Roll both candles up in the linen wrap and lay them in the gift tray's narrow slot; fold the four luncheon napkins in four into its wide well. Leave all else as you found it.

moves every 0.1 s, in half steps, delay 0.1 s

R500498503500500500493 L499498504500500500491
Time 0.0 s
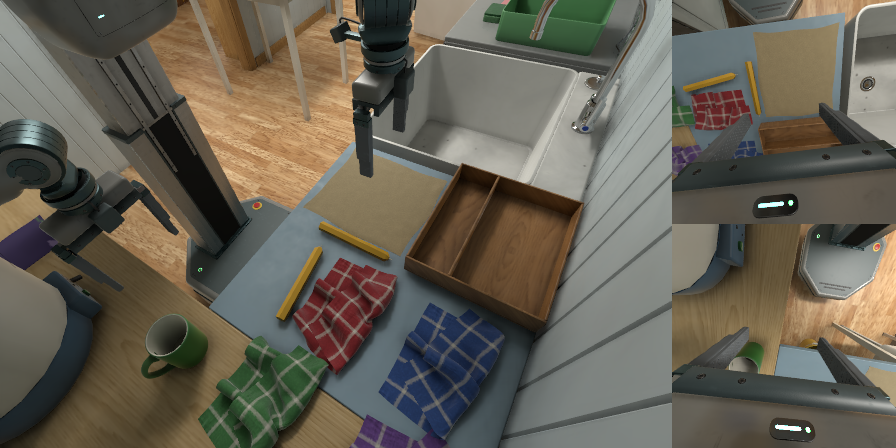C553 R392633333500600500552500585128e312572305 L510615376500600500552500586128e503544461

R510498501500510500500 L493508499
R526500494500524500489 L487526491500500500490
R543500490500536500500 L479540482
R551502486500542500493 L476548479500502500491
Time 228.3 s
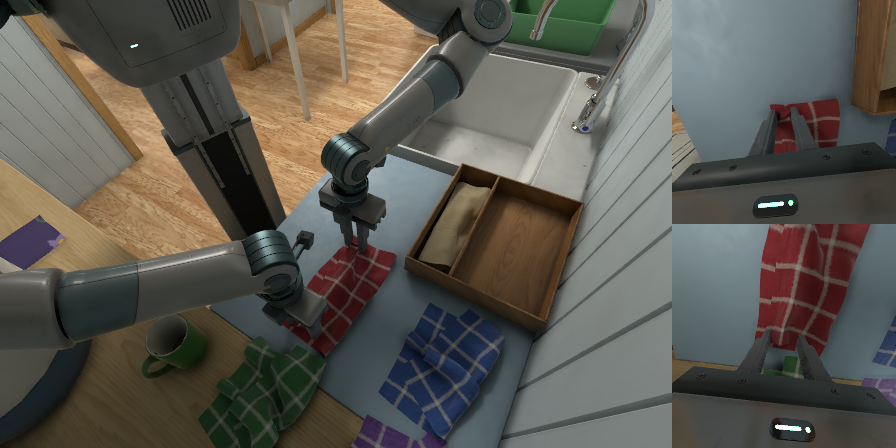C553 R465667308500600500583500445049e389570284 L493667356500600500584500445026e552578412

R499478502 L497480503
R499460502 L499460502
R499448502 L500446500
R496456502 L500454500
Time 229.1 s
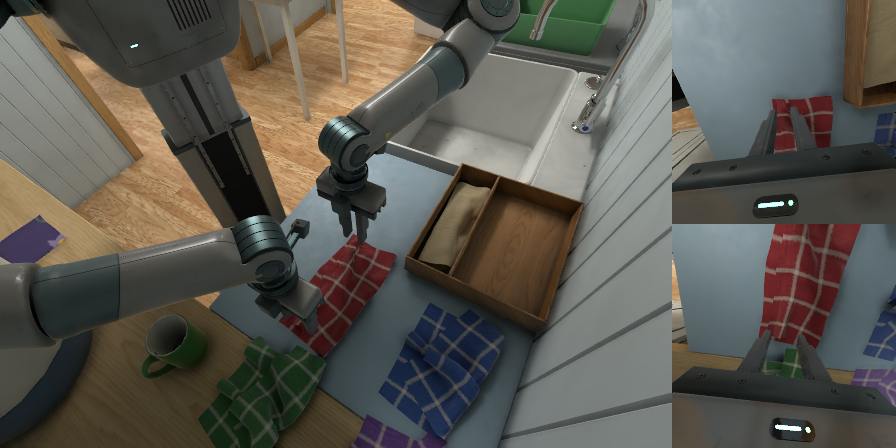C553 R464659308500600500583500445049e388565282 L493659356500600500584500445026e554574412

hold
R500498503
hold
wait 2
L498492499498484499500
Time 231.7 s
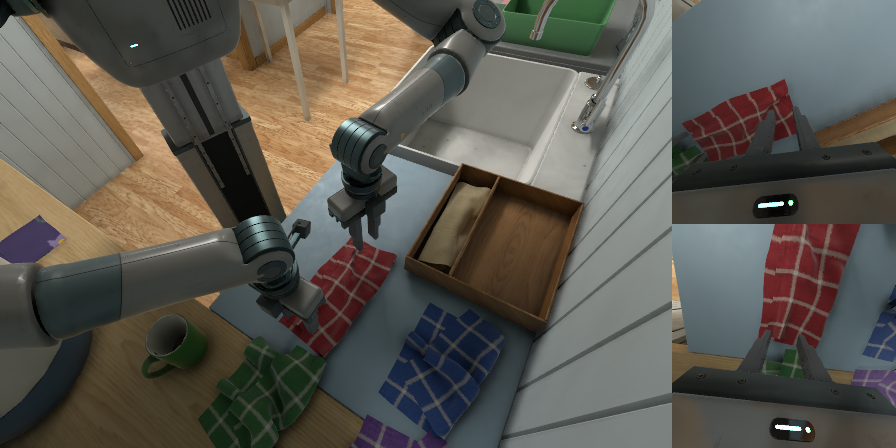C553 R465660309500600500583500445049e388565282 L499657350500600500574500567032e551583417

L507518495498454499500
L505512497500468500500
hold
L500500500
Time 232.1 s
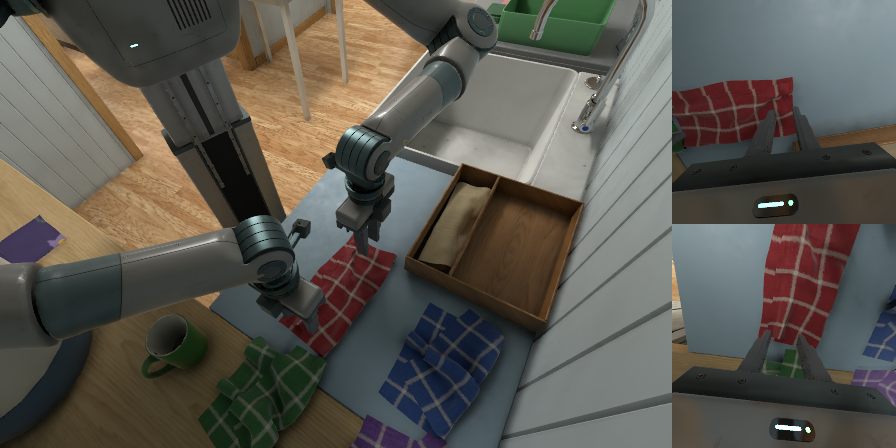C553 R465660309500600500584500445049e388565282 L500660350500600500556500583032e550586418

hold
hold
L497514497
L497528495
L497538495
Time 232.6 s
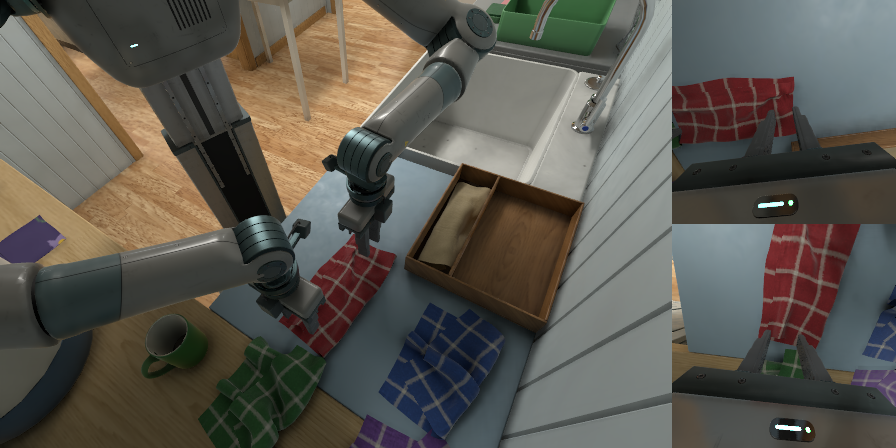C553 R465660309500600500583500445049e388565282 L500661349500600500556500583032e549587418

L498534496
L498528499
L497520500498500499500
L497514500
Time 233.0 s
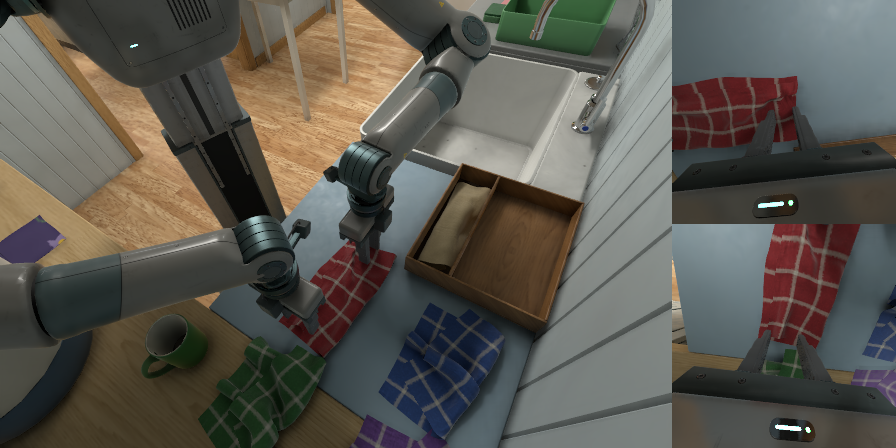C553 R465660309500600500583500445049e388565282 L500667348500600500556500583032e547590418

L497510500
L499508502500500500496
hold
hold
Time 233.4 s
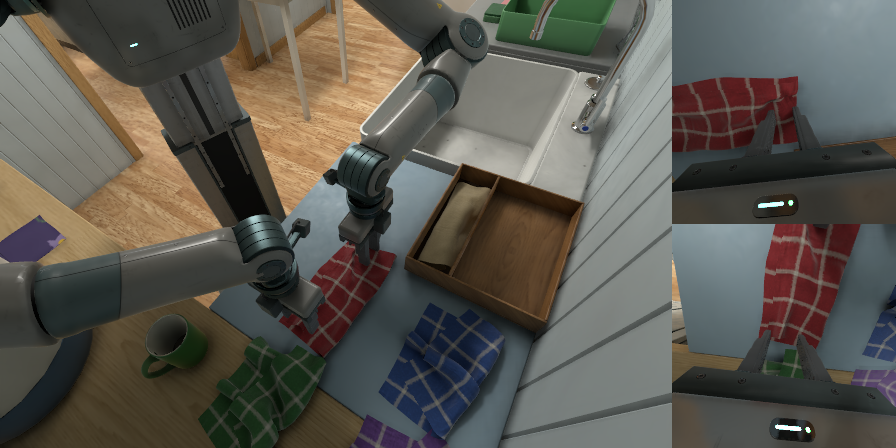C553 R465659309500600500584500445049e388565282 L500668348500600500555500583029e547590418

hold
L497508500500500500493
hold
L497508500499500502495
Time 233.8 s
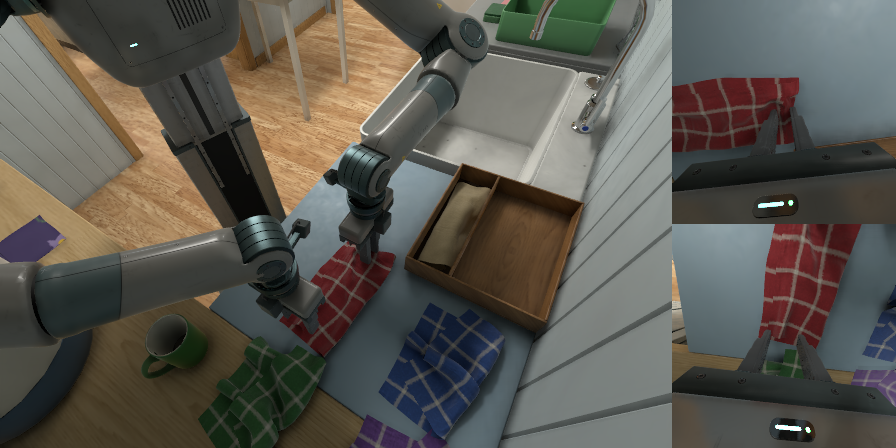C553 R465660309500600500583500445049e388565282 L500668348500600500555499583023e547590418

hold
L499508502499500502494
hold
L497508500500500500496
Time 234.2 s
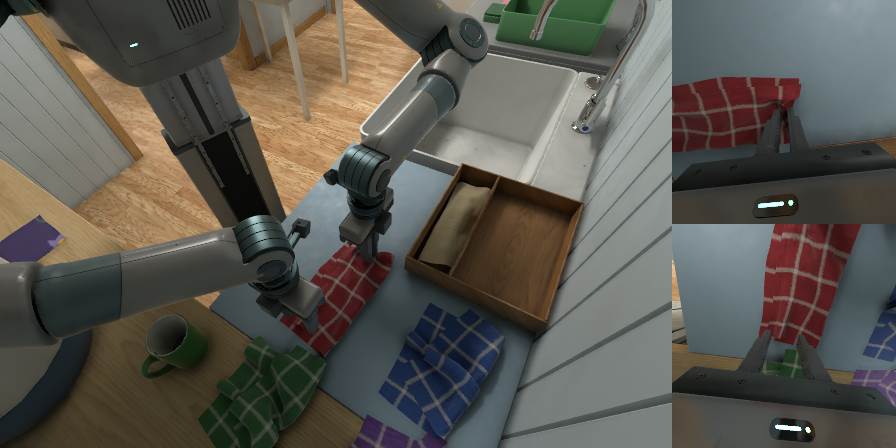C553 R465660309500600500584500445049e388565282 L500668348500600500555500583013e547590418

Le500500497
L496508502500500500496
hold
L497508503
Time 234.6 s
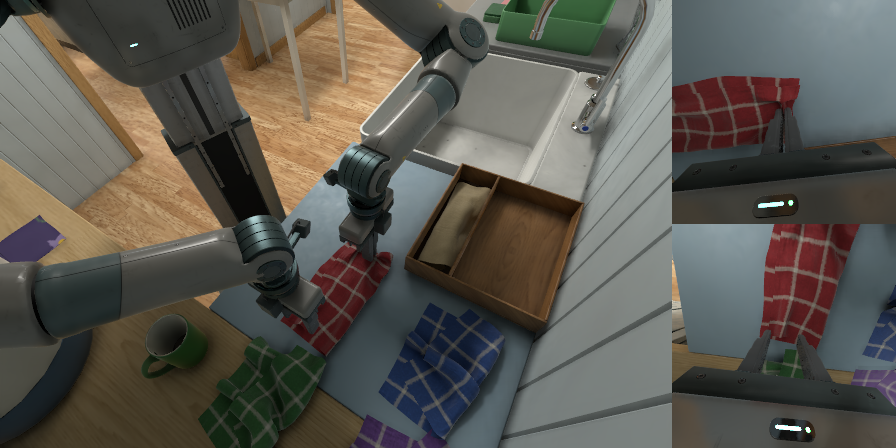C553 R465660309500600500584500445049e388565282 L500668348500600500555499583004e547589417

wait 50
L497506503
L497504503
L497502503
L497498503
hold
L497498503500500500495
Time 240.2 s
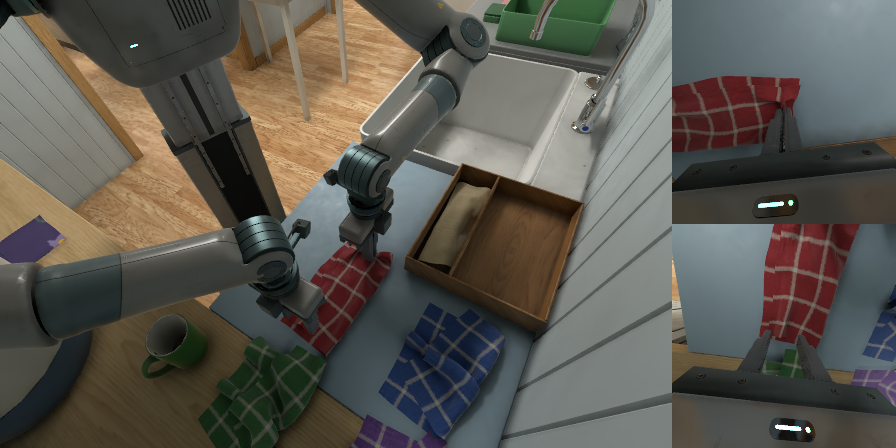C553 R465660309500600500583500445049e388565282 L500667348500600500555500583003e547589418

hold
hold
hold
hold
L497474497
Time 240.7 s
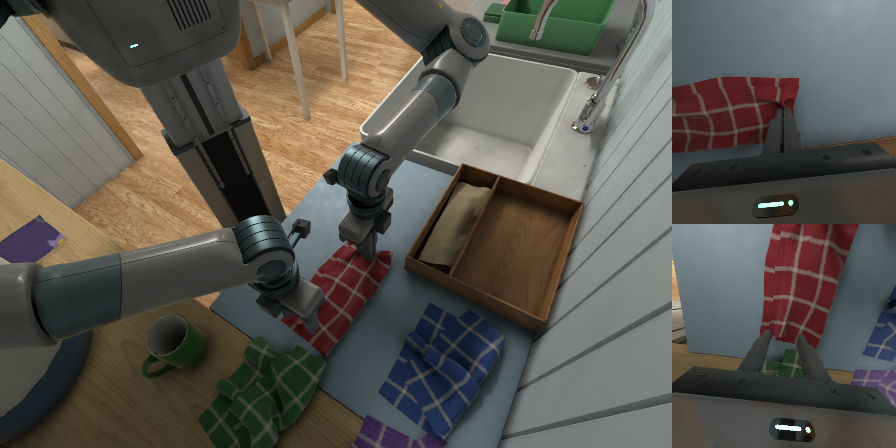C553 R465659309500600500583500445049e388565282 L500667348500600500555500583002e547589418

L494448495
L494428492
L491422492e514468478
L492420491e514466475
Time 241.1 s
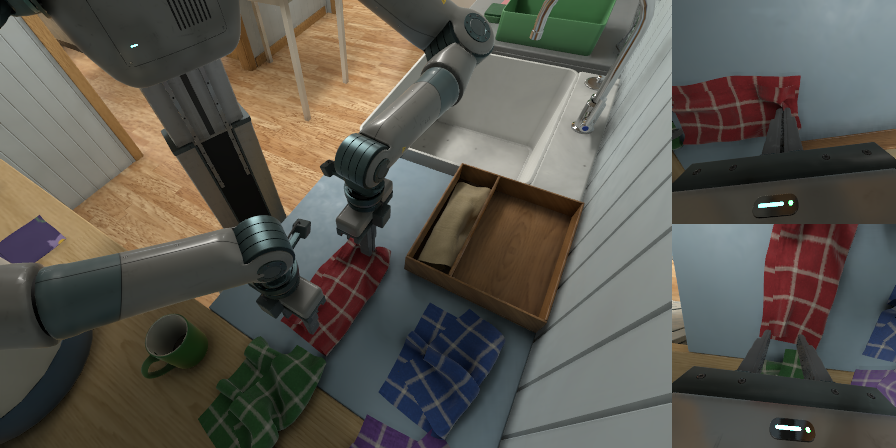C553 R465659309500600500583500445049e388565282 L499658347500600500555500583002e549586416

L491426492500500500500e512468476
L494446495
hold
hold
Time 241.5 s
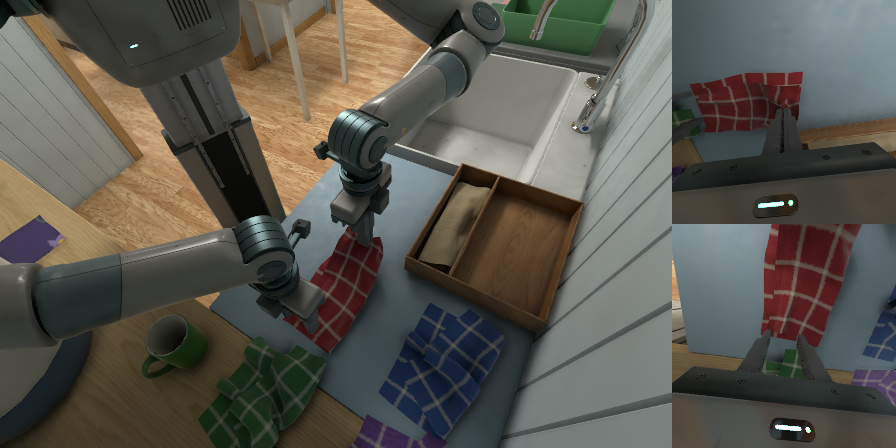C553 R465660309500600500584500445049e388565282 L498648346500600500555500583002e551582413

hold
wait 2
L502524504
L503546505
L503562508
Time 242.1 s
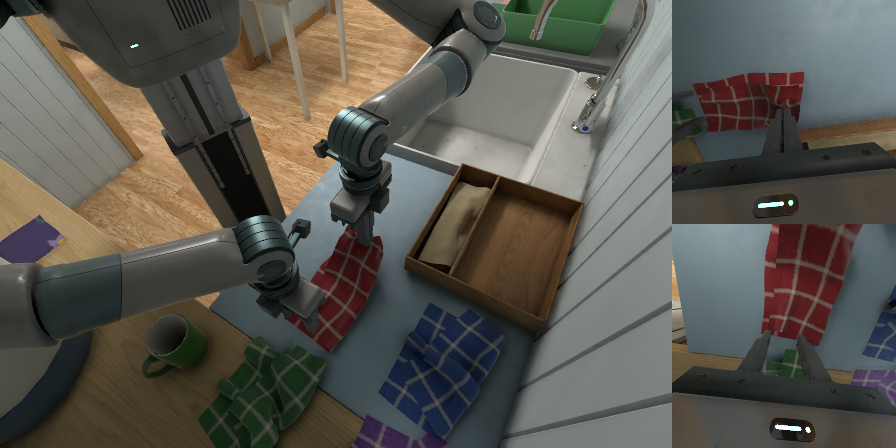C553 R465659309500600500584500445049e388565282 L498650346500600500555500583002e550583414

L503560505
L500556503
L496550499
L492542493
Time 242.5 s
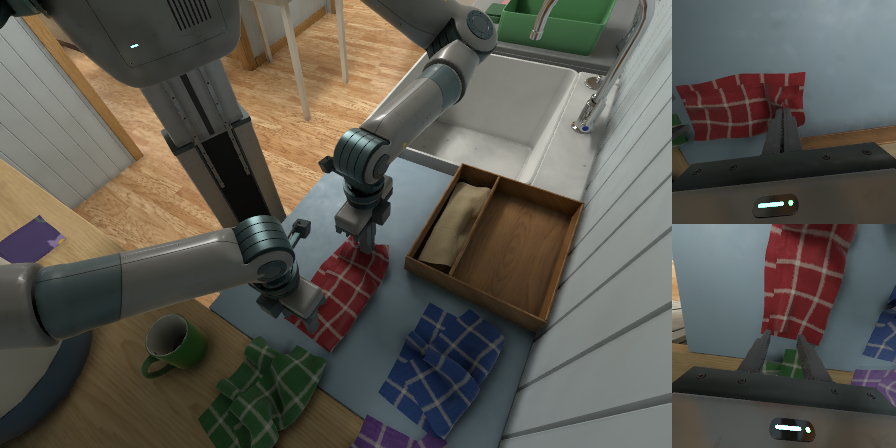C553 R465659309500600500583500445049e388565282 L499660347500600500555500583002e548587415

L491536492
L492522493
hold
L497504500
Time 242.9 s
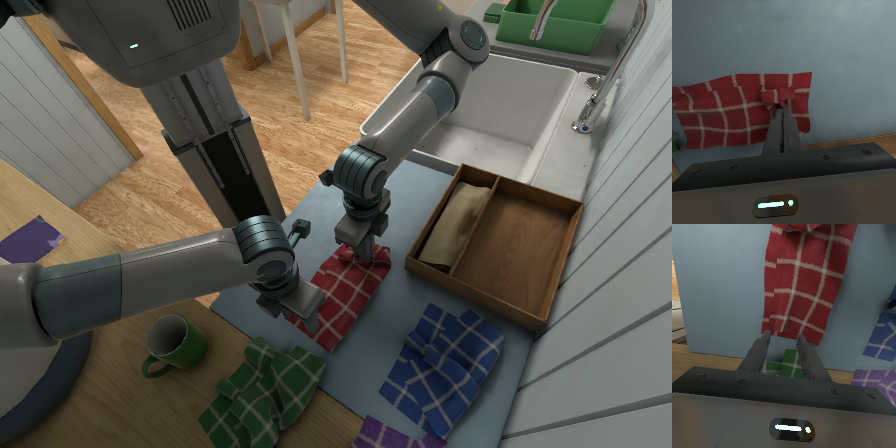C553 R465660309500600500583500445049e388565282 L498666345500600500555500583002e546590415

hold
hold
hold
hold
L502490510
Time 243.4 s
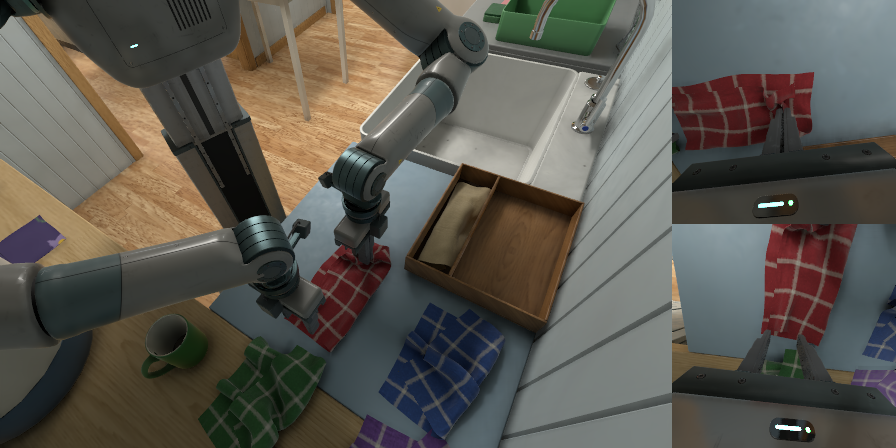C553 R465660309500600500583500445049e388565282 L498666345500600500555500583002e546590415

L507484517
L509482521
L509486521
L506492518
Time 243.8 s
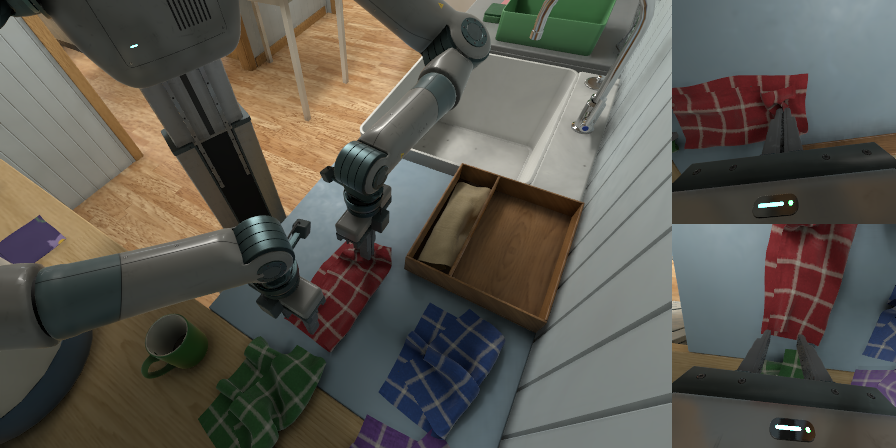C553 R465660309500600500584500445049e388565282 L499664348500600500555500583002e548589417

L504500514
L501510511
L501516508e500500503
L499514507
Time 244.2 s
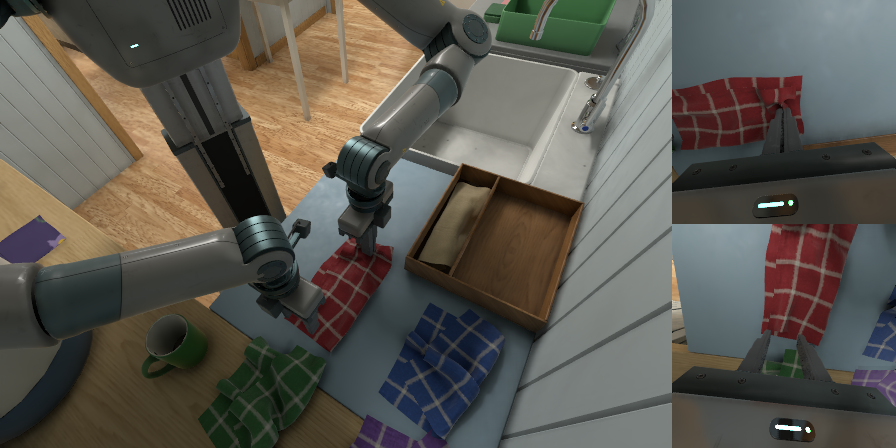C553 R465660309500600500583500445049e388565282 L500665350500600500555500583002e548589419

hold
hold
hold
hold
L499498502500500500510
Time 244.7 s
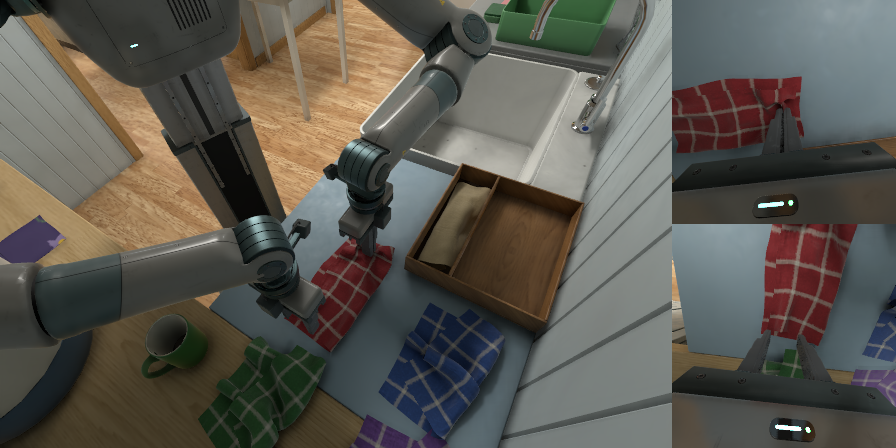C553 R465660309500600500583500445049e388565282 L500666350500600500555500583002e548589419

L500496503500500500520
L502494504
L502494504500500500511
L500496506
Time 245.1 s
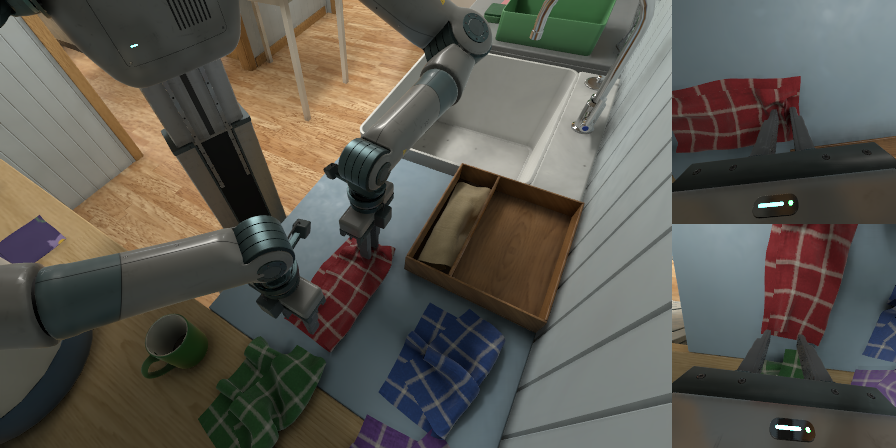C553 R465660309500600500583500445049e388565282 L500666351500600500555500583033e549588420

L499496504500500500511
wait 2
L499498502
hold
L499502502
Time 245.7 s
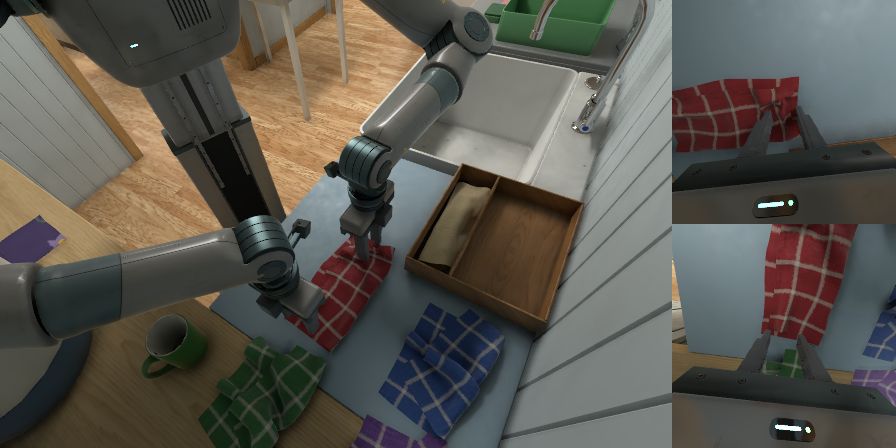C553 R465660309500600500583500445049e388565282 L501665351500600500555500583044e549588420

L499506502
L499512502
L499516502
L499514502
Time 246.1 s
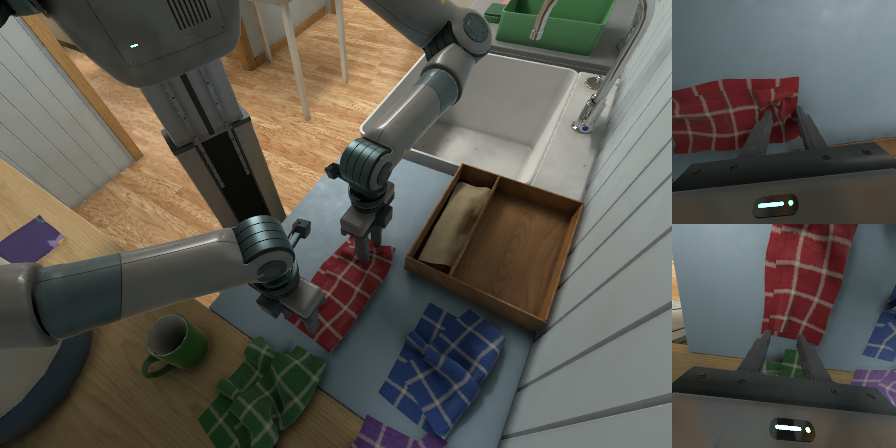C553 R465660309500600500583500445049e388565282 L501667351500600500555500583044e548589420

hold
hold
hold
L496504499500500500494
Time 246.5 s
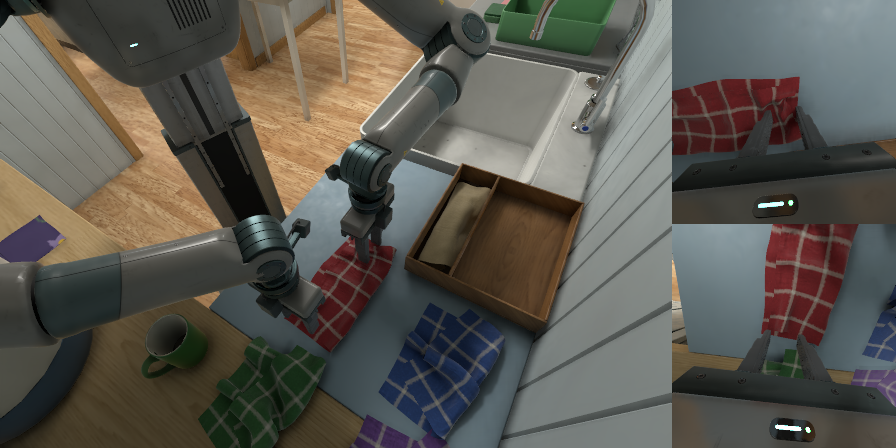C553 R465659309500600500583500445049e388565282 L501668351500600500555500583044e548589421

L494504495500500500490
L492504493
L492504493501500498495
L492504493
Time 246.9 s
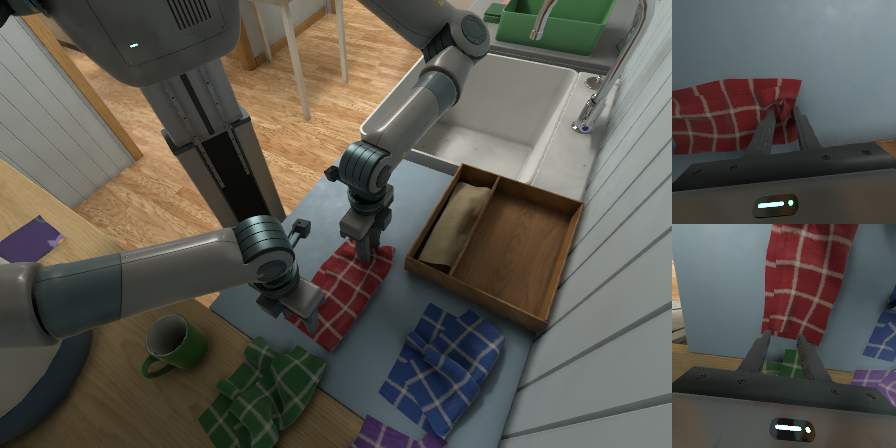C553 R465660309500600500583500445049e388565282 L500668350500600500555500583028e548589419

L492504493500500500496
L492506493
L492506493500500500495
L494504495
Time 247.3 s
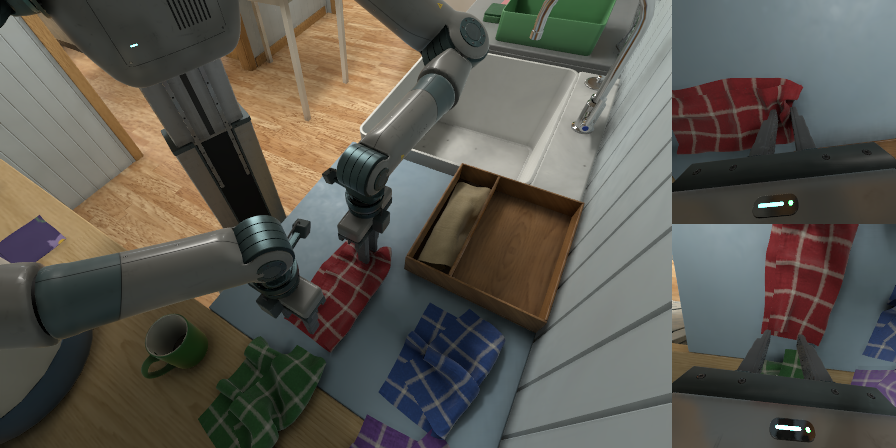C553 R465660309500600500584500445049e388565282 L499668349500600500555500583019e547590418

L494504495500500500496
hold
L494504498500500500495
hold
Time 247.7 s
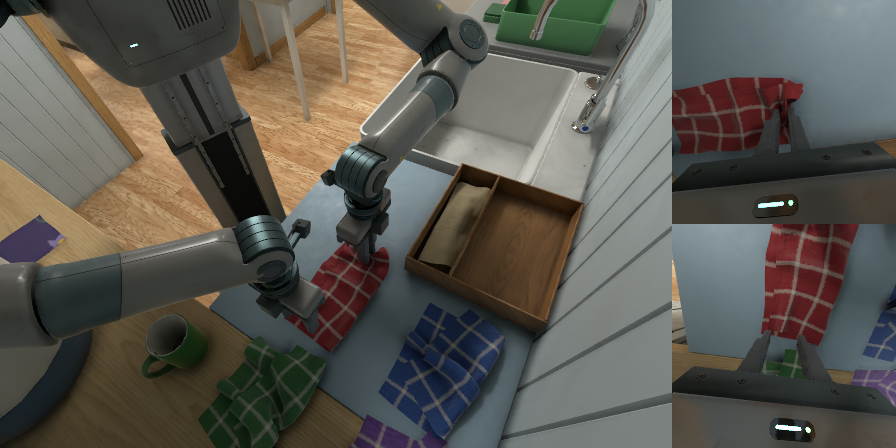C553 R465660309500600500583500445049e388565282 L498668348500600500555501583011e547590417

L496504499501500498497
hold
L497504500500500500497
hold
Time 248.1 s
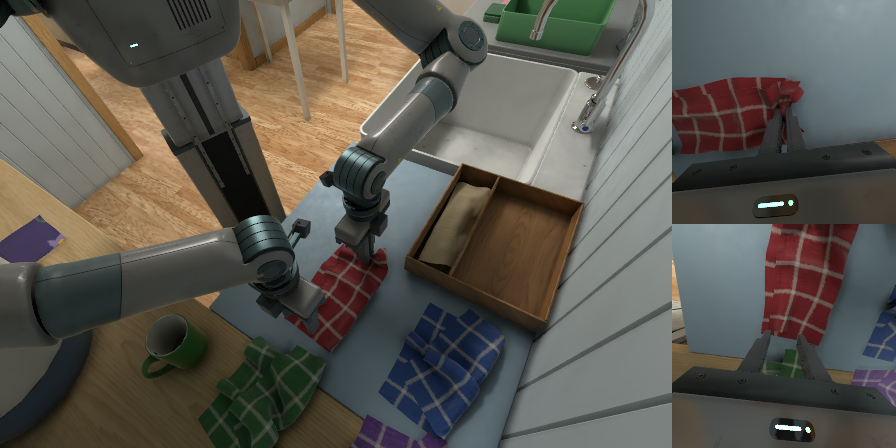C553 R465659309500600500583500445049e388565282 L498668347500600500555500583003e546590416

L499502502
L499500502
hold
hold
hold
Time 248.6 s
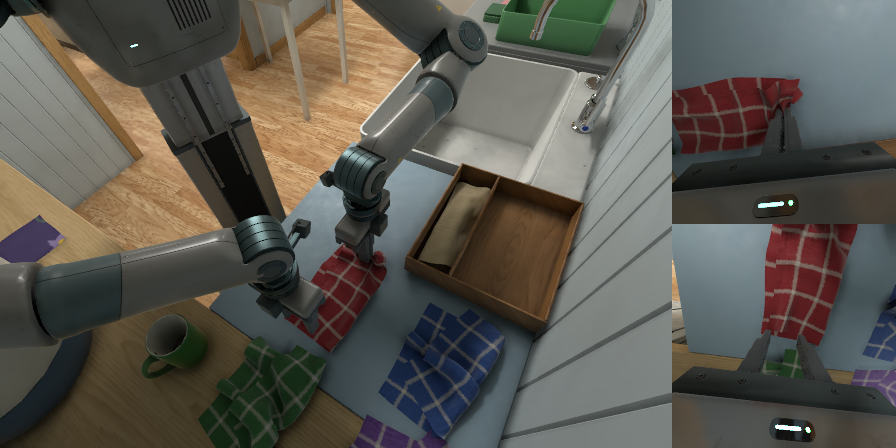C553 R465660309500600500583500445049e388565282 L498668347500600500555500583003e546590417

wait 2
L499470502
L497442500
L498418499
L496412499e520460480
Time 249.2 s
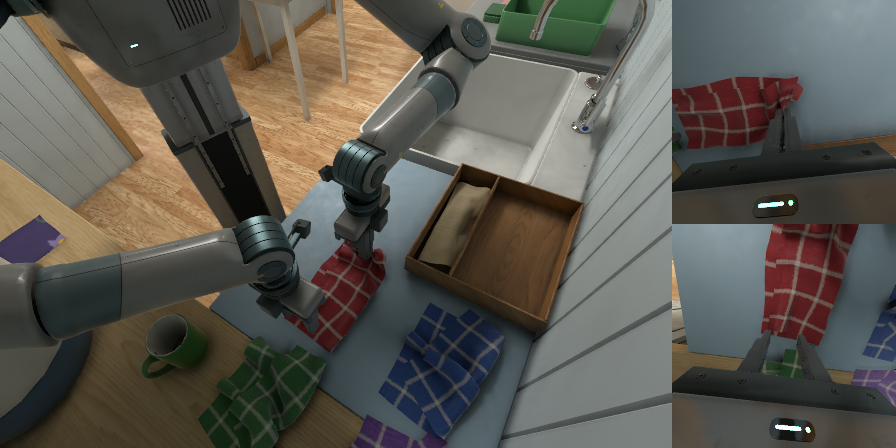C553 R465660309500600500583500445049e388565282 L498661347500600499555500583003e548588416

L496410499
L496410499
L497410500
L497414500
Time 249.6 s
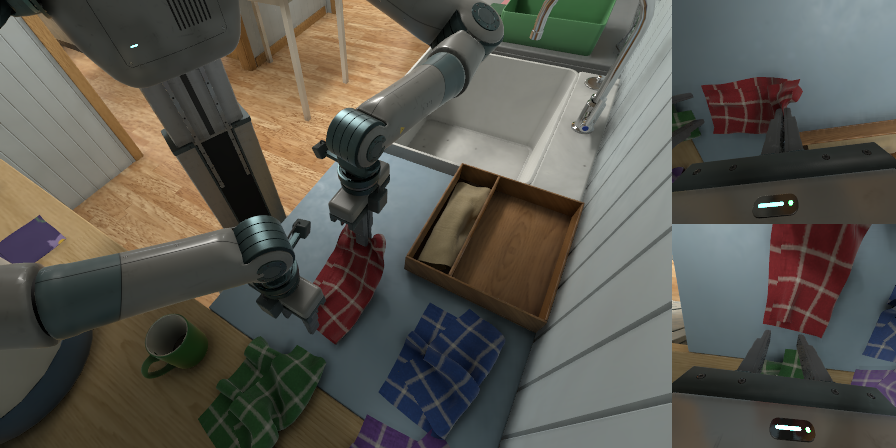C553 R465660309500600500583500445049e388565282 L498645346500600499555501583003e551581413

L497440500
L497468500
hold
hold
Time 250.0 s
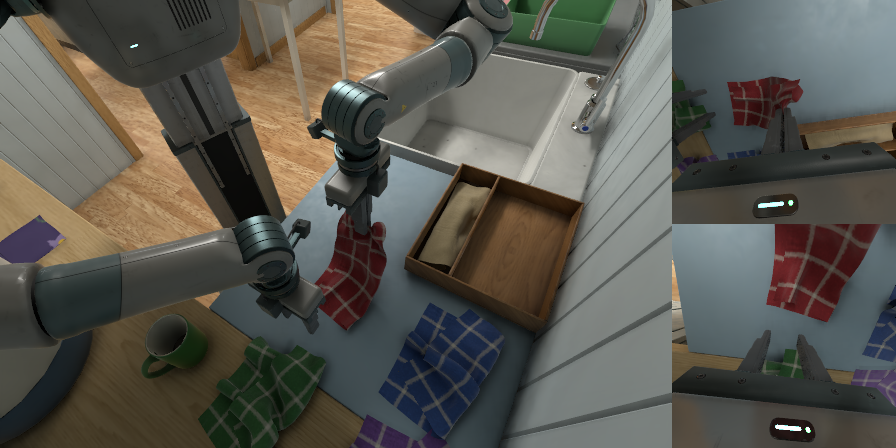C553 R465660309500600500583500445049e388565282 L497638346500600500555500583003e552578411

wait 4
L499492502
L499462502
L502428501
L504406501e520440477
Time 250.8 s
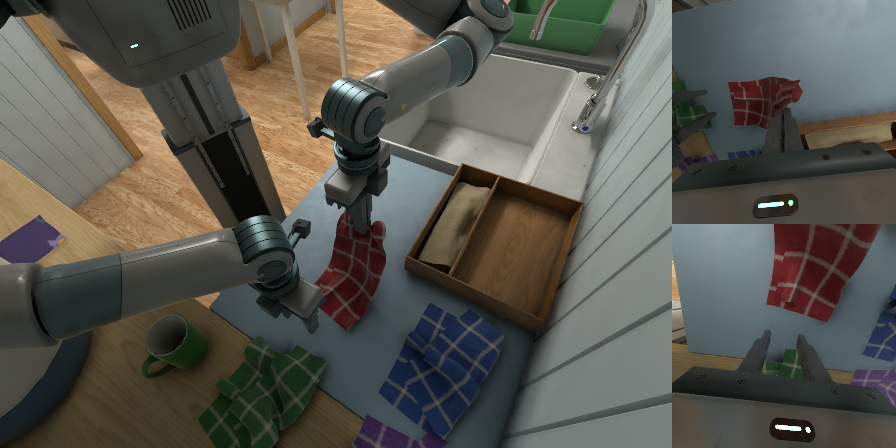C553 R465660309500600500583500445049e388565282 L497635346500600500555500583003e553576410

L507400501e525418474
L510402501e530406478
L516406500e529404485
L524408502e525414495
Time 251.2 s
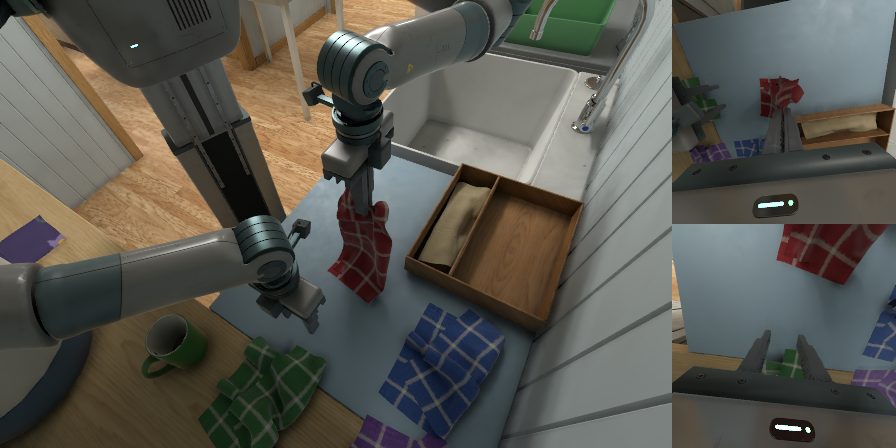C553 R465660309500600500583500445049e388565282 L499619346500600499555501583003e558561407

L534410503e523422504
L550412506
L564416508e528428535
L575430512e529426546
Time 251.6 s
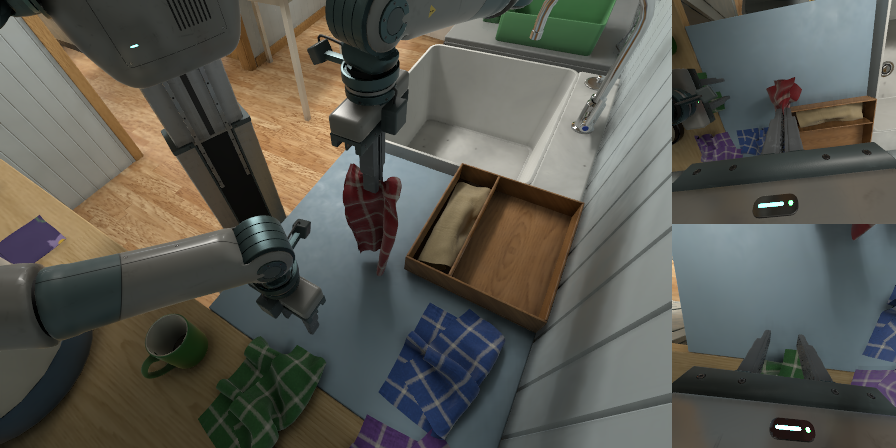C553 R465660309500600500584500445049e388565282 L506604347500600499555500583003e562549410

L580448511e527438552
L585470512
L587486509
L593494509
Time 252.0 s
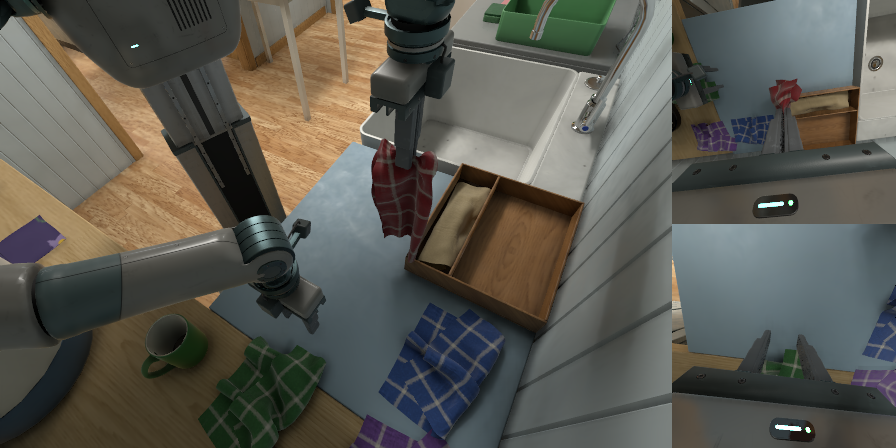C553 R465660309500600500583500445049e388565282 L520596348500600500556500583003e567540420

L598496508
L604498511
L607498511
L609498512
